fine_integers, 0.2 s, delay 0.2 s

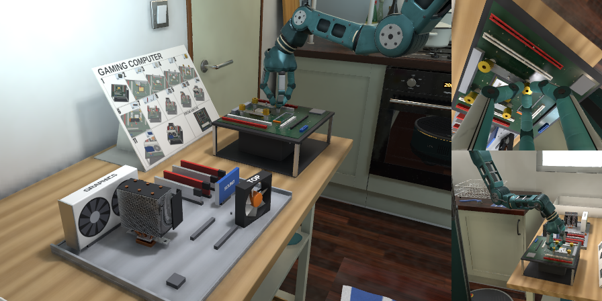R 422 -371 141, 0 2 -100, -87 49 1, 11, tips 0 -14 152, 13 7 152, -11 7 151. Base. Camera 583 758 488, -1 -91 -41, -100 1 0
42158,-37120,14146,-15909,27035,267,1119,0,-1393,15206,1274,735,15182,-1130,653,15121,0,0,0

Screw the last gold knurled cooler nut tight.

42173,-37154,14234,-14354,27899,-40,0,50,-88,14504,-223,-313,14226,272,-49,14321,4,1,0
